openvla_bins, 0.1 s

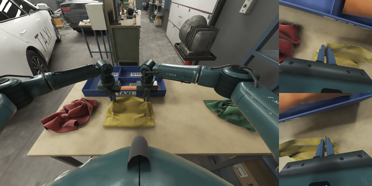R 40 35 604, 0 70 71, 100 -1 0, 8. L -157 34 601, 0 71 71, 100 -1 1, 8. Base. Head 0 45. Camera 525, 0 -71 -71

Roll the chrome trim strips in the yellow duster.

128 130 119 128 128 128 12 128 130 119 128 128 128 12 128 128 128 128 128
